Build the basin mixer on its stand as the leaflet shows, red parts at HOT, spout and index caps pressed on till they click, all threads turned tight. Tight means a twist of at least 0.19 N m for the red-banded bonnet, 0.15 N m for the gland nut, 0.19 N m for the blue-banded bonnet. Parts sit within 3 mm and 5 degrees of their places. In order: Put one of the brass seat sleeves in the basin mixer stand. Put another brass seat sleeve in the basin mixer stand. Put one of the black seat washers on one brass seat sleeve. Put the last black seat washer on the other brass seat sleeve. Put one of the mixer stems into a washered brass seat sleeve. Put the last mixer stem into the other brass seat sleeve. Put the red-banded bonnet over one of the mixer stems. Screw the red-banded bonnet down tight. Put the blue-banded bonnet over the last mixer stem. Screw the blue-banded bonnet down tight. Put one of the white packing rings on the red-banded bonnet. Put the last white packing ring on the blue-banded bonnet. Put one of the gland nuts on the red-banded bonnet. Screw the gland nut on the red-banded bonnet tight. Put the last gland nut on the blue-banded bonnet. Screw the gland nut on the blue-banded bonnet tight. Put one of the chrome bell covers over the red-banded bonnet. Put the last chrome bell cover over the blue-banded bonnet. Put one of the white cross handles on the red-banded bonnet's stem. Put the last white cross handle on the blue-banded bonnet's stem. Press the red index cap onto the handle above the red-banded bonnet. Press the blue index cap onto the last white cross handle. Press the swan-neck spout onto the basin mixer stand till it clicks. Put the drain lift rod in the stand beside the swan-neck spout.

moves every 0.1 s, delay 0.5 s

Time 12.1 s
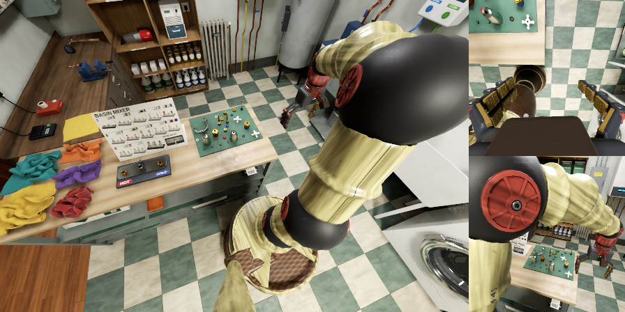C560 R575638376500600501593500537132e548530284

B505519484
B504515487
B503512490
B502508493
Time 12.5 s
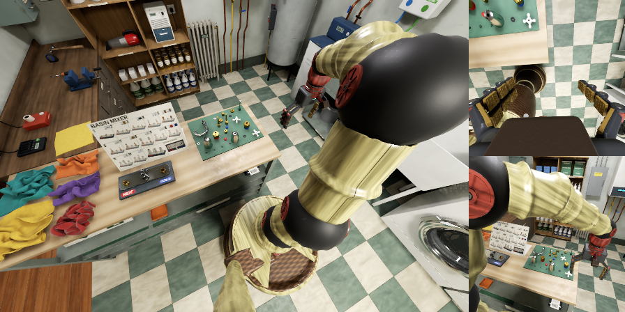C560 R575638376500600501593500537132e547530284

hold
hold
hold
hold
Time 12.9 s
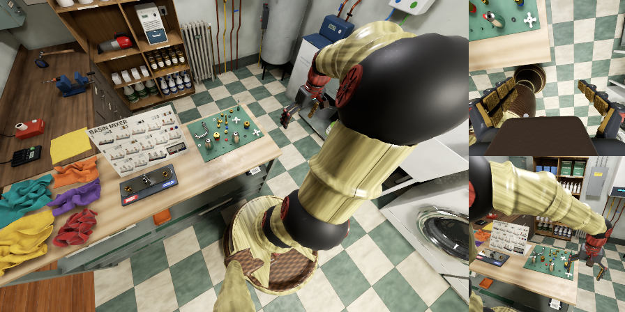C560 R575638376500600501593500537132e547530284

hold
hold
R489500503
R478503508
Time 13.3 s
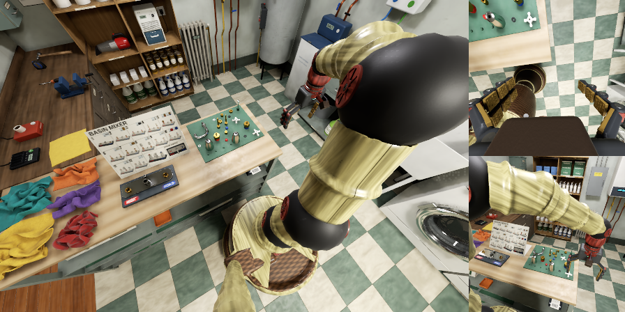C560 R574639376500600501593500537132e546530284

R463510515
R452518520500500500460
R447523522500500500460
R447524522500500501460
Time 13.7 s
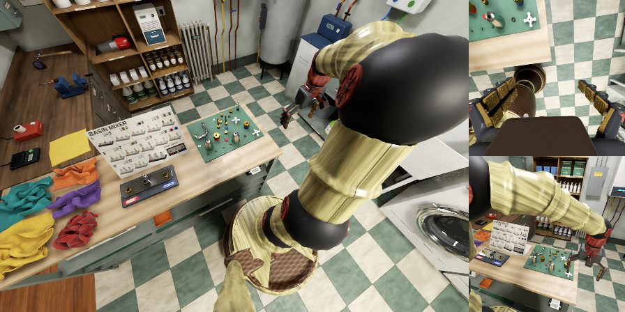C560 R573639377500600501593500537132e545530284

R448524522
R448524522501500501460
R448523522501499501460
R448524522501499501460
